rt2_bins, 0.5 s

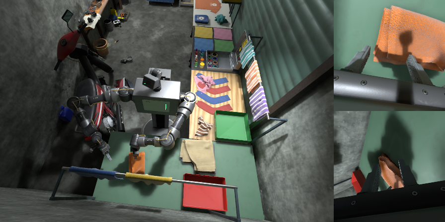R 534 -343 957, 58 43 -69, -40 -59 -70, 38. L 454 -157 869, 15 -15 -98, 97 21 12, 76. Base. Camera 769 122 2278, -48 -3 -88, -9 100 2

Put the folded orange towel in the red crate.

0 128 128 128 128 128 128 166 128 132 96 128 128 128 78 128 128 128
